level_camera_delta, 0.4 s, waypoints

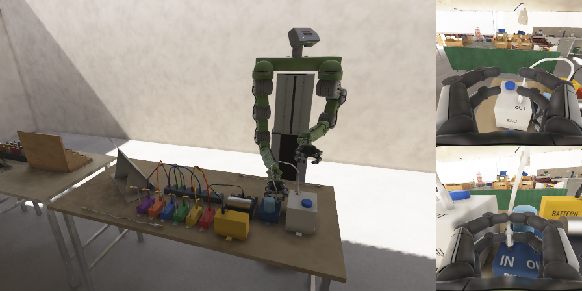R 273 726 1067, -16 2 -99, -99 1 16, 0, tips 19 -7 129, 18 7 130, -18 12 129, -18 -12 129. L 429 541 1105, -23 5 -97, -97 0 23, 26, tips 18 21 131, 18 -21 131, -18 -21 131, -18 21 131. Base. Camera 827, -1 38 93, 100 3 0

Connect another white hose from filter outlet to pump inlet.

R500512500500500500500t500516488i500473479m500474481r500527481 L500500501500500500501t500500500i500500500m500500500r500500500 B500500500
